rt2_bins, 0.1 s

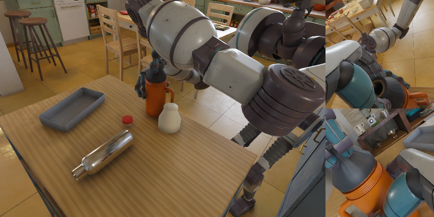R 612 -191 113, 3 91 -40, 100 -3 -1, 87, tips 22 8 154, 29 118 157, 6 113 155. L 612 -183 243, 0 2 -100, 60 80 2, 45, tips 21 -23 153, 34 -86 154, 9 -90 155. Base. Camera 922 501 581, -36 -72 -60, -91 41 5

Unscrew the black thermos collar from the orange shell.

0 128 128 128 128 128 128 100 128 128 128 128 128 128 128 128 128 128 128 128 128 127 163 193 128 125 127 128 130 128 128 129 127 128 128 128
